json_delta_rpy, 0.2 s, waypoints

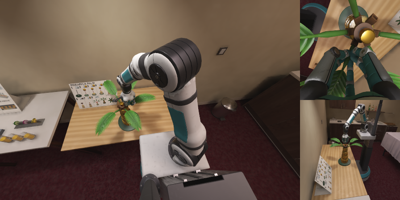R 452 277 1114, -1 5 -100, 92 -38 -3, 7, tips 0 -10 145, 10 -3 144, 4 7 145, -9 13 146, -17 -5 147. Base. Camera 12 178 1788, 55 -8 -83, -14 -99 0

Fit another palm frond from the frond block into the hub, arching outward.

{"arm": {"position": {"x": 0.0, "y": 0.9, "z": -1.6}, "rotation": {"roll": -0.1, "pitch": 0.0, "yaw": 0.0}, "grip": 0.00, "thumb": {"thumb_x": -1.0, "thumb_y": 3.9, "thumb_z": -2.0}, "index": {"index_x": -5.0, "index_y": 2.0, "index_z": -3.0}, "middle": {"middle_x": -3.0, "middle_y": -7.0, "middle_z": -4.0}, "ring": {"ring_x": 2.9, "ring_y": -9.1, "ring_z": -5.0}, "little": {"little_x": 9.0, "little_y": 6.0, "little_z": -5.0}}, "base": {"forward": 0.0, "left": 0.1, "turn_left": 0.0}}
